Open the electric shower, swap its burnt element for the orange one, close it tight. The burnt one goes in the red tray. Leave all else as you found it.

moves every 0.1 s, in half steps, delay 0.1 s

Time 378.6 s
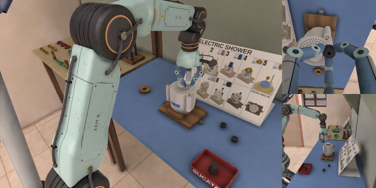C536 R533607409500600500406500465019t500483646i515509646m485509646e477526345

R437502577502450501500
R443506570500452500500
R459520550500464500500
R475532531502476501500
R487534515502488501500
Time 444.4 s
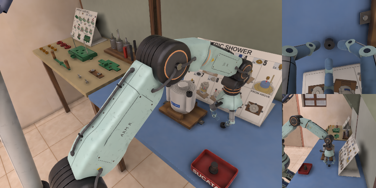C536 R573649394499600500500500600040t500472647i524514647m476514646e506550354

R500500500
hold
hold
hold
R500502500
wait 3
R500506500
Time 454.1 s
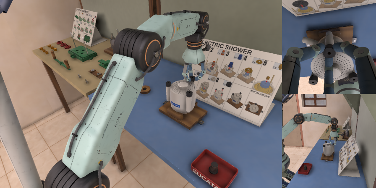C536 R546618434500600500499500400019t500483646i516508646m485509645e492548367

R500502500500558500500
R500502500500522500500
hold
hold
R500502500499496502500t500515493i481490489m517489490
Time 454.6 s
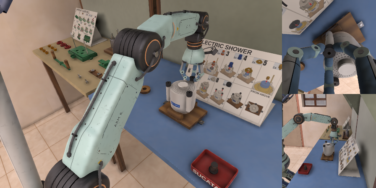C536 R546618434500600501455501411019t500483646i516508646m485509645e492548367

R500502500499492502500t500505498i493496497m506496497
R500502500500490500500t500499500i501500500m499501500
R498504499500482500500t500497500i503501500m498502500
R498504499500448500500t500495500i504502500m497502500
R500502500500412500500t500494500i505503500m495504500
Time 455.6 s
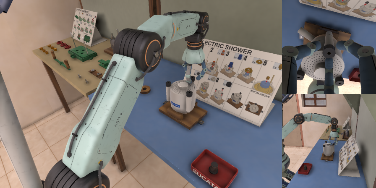C536 R546618434500600500553500415036t500474647i523512647m477513646e492548367

R500500500500392500500
R500500500500394500500
R500500500500392500500
R500500500500392500500
R500500500500392500500
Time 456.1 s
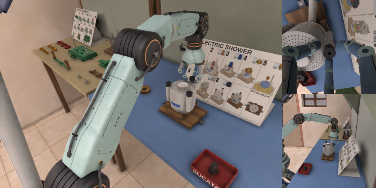C536 R546618434500600500600500502036t500474647i523512647m477513647e492548367

R502500501500394500500
R502500501500394500500
R500500500500394500500
R500500500500392500500
R500498500500392500500
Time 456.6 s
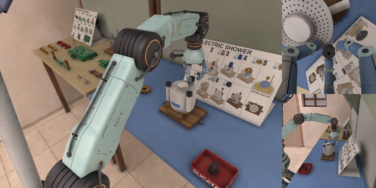C536 R546618434500600500551500586036t500474647i523512647m477513647e492548367

R500500500500394500500
R500500500500392500500
R500500500498394499500
R500500500498394499500
R500500500500392500500
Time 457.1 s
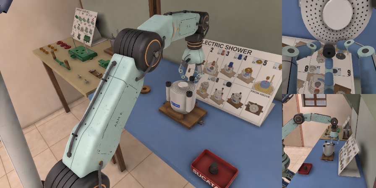C536 R546618434500600500452500588036t500474647i523512647m477513647e492548367

R500500500500392500500
R500500500500392500500
R500500500500392500500
R500500500500400500500
R500498500500438500500
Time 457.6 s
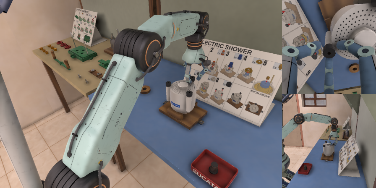C536 R546618434500600500400500504036t500474647i523512647m477513647e492548367

R500500500500478500500
hold
R500500500
Rt500506500i494497500m505497500
R500500500500504500500i490495500m510494500
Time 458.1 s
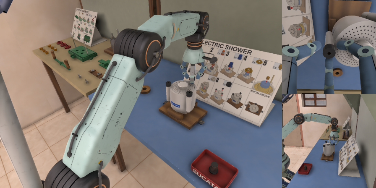C536 R546618434500600500403500476036t500474647i523512647m478513647e492548367

R500500500500506500500t500506500i495498500m506496500
R500500500500506500500t500506500i495497500m505497500
R500500500500508500500t500504499i495497498m504498498
R500500500500508500500t500510495i485492492m514492492
R500500500500514500500t500517490i476487484m523487485
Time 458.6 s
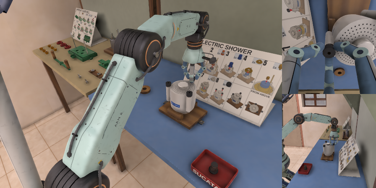C536 R546618434500600500402500482022t500481647i517509648m484510647e492548367

R500500500500548500500t500514492i480490488m518489489
R500498500500586500500m518489489
R500498500500606500500t500514492i479490487m519488488
R500498500500608500500t500517491i476488485m521486486
R500498500500606500500t500519490i474487483m524485484
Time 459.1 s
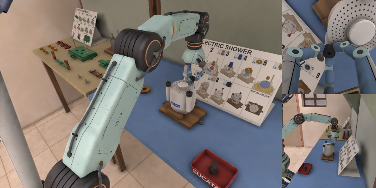C536 R546618434500600500412500547019t500482646i516508646m485509646e492548367

R500498500500606500500i473487482m525485483
R500498500500608500500
R500498500500608500500
R500498500500608500500
R500498500500606500500
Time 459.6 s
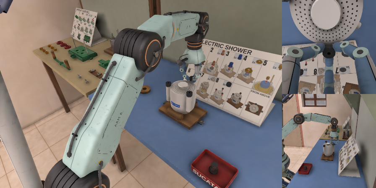C536 R546618434500600500494500600019t500482646i516508646m485509646e492548367

R500498500500608500500
R500498500500610500500
R500498500500608500500
R500498500500608500500
R500498500500606500500
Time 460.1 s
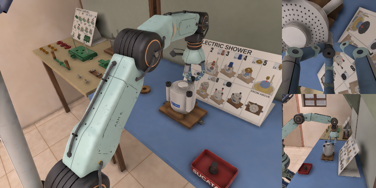C536 R546618434500600500583500556019t500482646i515508646m485509646e492548367

R500498500500606500500
R500498500500608500500
R500498500502608501500
R500498500502608501500
R500498500500606500500
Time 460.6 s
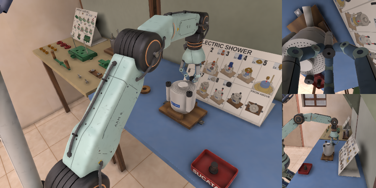C536 R546619434499600500591501459019t500482646i515508646m485509646e492548367

R500498500500608500500i473488482m524484483
R500498500500608500500
R500498500500608500500
R500498500500610500500
R500498500500608500500
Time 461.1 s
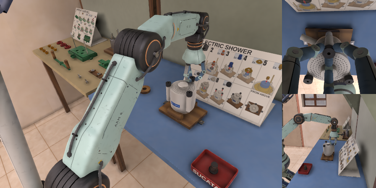C536 R546619434500600500511500401019t500482646i515509646m485508646e492548367

R500498500500600500500
R500498500500562500500
hold
hold
R500498500500500500500
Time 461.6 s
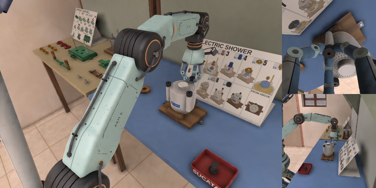C536 R546619434500600500455500411019t500482646i515509646m485508646e492548367

Rt500515493i479490488m520488488
R500498500500496500500t500505498i493496497m507496497
R500498500500492500500t500499500i501500500m499500500
R500498500500490500500t500497500i502502500m498501500
R500498500500484500500t500495500i504502500m496502500
R500500500500450500500t500493500i506504500m494504500
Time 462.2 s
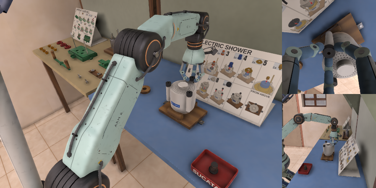C536 R546618434500600500461500408025t500479646i517510647m482509647e492548367

R500500500500412500500t500496500i505503500
R500500500500396500500m498502500
R500500500500392500500i501500500
R500500500500392500500
R500500500500392500500
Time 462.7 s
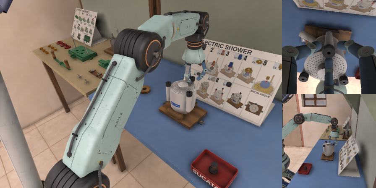C536 R546618434500600500544500410036t500474646i522513647m477513647e492548367

R500500500500394500500
R500500500500392500500
R500500500500392500500
R500500500500394500500
R500500500500392500500
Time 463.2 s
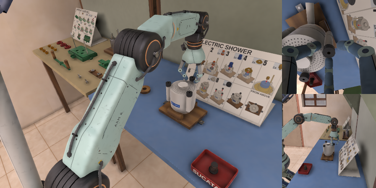C536 R546618434500600500600500490036t500474646i523513647m477513647e492548367

R500500500500392500500
R500500500500394500500
R500500500500394500500
R500500500500394500500
R500500500500394500500
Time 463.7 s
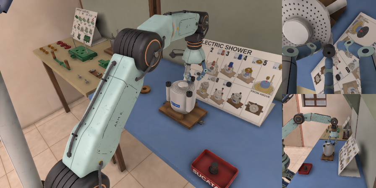C536 R546618434500600500559500581036t500474646i523513647m477513647e492548367

R500500500500394500500
R500500500500394500500
R500500500500392500500
R500500500500392500500
R500500500500394500500
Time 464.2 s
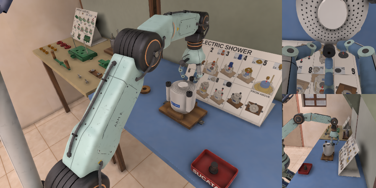C536 R546618434500600501462499592036t500474646i523513647m477513647e492548367

R500500500498392499500
R500500500498394499500
R498500499500392500500
R500500500500392500500
R500500500500400500500
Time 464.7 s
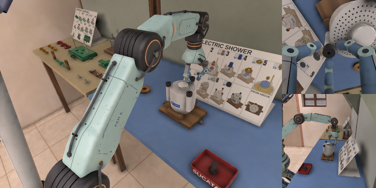C536 R546618434500600500401500515036t500474646i523513647m477513647e492548367

R500502500500438500500
R500500500
hold
hold
R500500500500504500500t500505500i494497500m506497500
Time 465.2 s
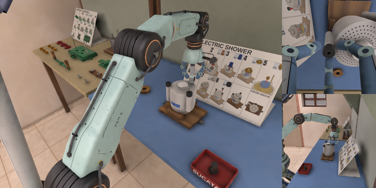C536 R546618434500600500403500477036t500474646i523513647m477513647e492548367

R500500500500506500500t500503500i497498499m503498499
R500500500500506500500t500508497i488493495m511493495
R500500500500506500500t500504500i495497500m504497500
R500500500500508500500i502501501m498501501
R500500500500514500500t500503499i495497498m506497498
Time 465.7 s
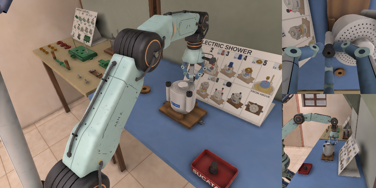C536 R546618434500600500402500483023t500480646i517509646m483510646e492548367

R500502500500548500500t500511494i484491490m517491490
R500502500500588500500t500518490i475486484m525486484
R500500500500604500500m523486485
R500500500500606500500i476489485m521486485
R500500500500608500500
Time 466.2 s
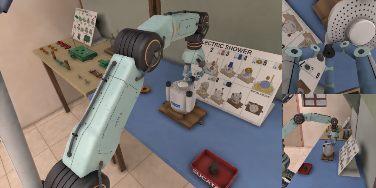C536 R546618434500600500412500547019t500482645i516507645m485509645e492548367

R500498500500608500500
R500498500500608500500
R500500500500610500500
R500500500502608501500
R500498500502606501500
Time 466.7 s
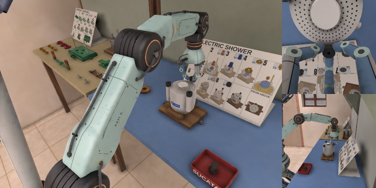C536 R546619434500600500495500600019t500482645i516508645m485509645e492548367

R498500499500608500500
R498500499500608500500
R500500500500608500500
R500500500500606500500
R500500500500608500500i476490485m521486486
